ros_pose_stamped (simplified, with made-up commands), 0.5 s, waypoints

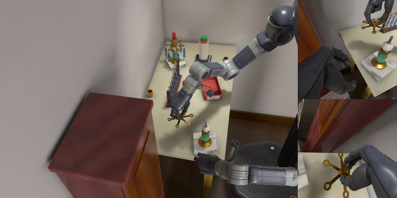R 565 6 167, 5 -4 -100, 82 57 2, 20, tips 15 28 124, 24 63 125, 6 64 125, -10 43 56, -22 42 51. L 473 242 142, -20 -50 -84, -92 38 -1, 43, tips 15 -18 124, 24 -76 125, 6 -76 125, -10 -40 66, -22 -39 60. Base. Camera 645 855 1215, 5 -68 -73, -99 5 -11
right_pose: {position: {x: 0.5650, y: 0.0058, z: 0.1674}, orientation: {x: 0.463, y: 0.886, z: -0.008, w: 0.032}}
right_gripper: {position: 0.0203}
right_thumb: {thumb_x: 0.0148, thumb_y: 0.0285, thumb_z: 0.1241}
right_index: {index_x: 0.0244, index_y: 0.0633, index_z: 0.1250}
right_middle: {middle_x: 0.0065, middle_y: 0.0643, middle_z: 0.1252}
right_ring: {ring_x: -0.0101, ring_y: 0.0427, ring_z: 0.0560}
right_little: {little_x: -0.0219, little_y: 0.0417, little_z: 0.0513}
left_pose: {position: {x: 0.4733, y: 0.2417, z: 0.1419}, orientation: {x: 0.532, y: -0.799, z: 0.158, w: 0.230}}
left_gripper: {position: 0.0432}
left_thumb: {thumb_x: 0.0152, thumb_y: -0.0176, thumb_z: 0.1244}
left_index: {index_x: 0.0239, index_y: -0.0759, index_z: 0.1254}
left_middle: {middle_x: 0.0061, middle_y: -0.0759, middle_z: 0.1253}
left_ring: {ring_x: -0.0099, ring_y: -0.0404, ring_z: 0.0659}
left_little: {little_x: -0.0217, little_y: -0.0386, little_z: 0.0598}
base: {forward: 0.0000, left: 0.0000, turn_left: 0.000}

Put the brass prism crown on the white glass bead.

right_pose: {position: {x: 0.4789, y: 0.0637, z: 0.2190}, orientation: {x: 0.322, y: 0.947, z: 0.000, w: 0.007}}
right_gripper: {position: 0.0055}
right_thumb: {thumb_x: 0.0162, thumb_y: 0.0421, thumb_z: 0.1203}
right_index: {index_x: 0.0232, index_y: 0.0571, index_z: 0.1232}
right_middle: {middle_x: 0.0062, middle_y: 0.0573, middle_z: 0.1224}
right_ring: {ring_x: -0.0106, ring_y: 0.0422, ring_z: 0.0564}
right_little: {little_x: -0.0214, little_y: 0.0415, little_z: 0.0514}
left_pose: {position: {x: 0.4732, y: 0.2417, z: 0.1420}, orientation: {x: 0.532, y: -0.799, z: 0.157, w: 0.229}}
left_thumb: {thumb_x: 0.0145, thumb_y: -0.0169, thumb_z: 0.1244}
left_index: {index_x: 0.0238, index_y: -0.0759, index_z: 0.1254}
left_middle: {middle_x: 0.0060, middle_y: -0.0756, middle_z: 0.1252}
left_ring: {ring_x: -0.0100, ring_y: -0.0404, ring_z: 0.0660}
left_little: {little_x: -0.0215, little_y: -0.0386, little_z: 0.0598}
base: {forward: 0.0001, left: 0.0000, turn_left: 0.000}
